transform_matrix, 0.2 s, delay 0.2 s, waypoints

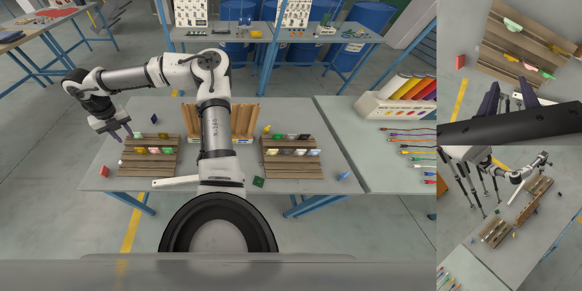R 609 371 193, -1 -1 -100, 61 -79 0, 36. Base. Head 0 54. Camera 243 0 644, 58 0 -81, 0 -100 0
matrix: 0.790 0.614 -0.005 0.609 0.614 -0.790 -0.006 0.371 -0.007 0.001 -1.000 0.193; gripper: 0.036
base: 0.000 0.000 0.000
head: 0.001 0.950

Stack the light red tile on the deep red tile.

matrix: 0.963 0.269 -0.003 0.554 0.269 -0.963 0.003 0.492 -0.002 -0.004 -1.000 0.125
head: 0.012 0.949
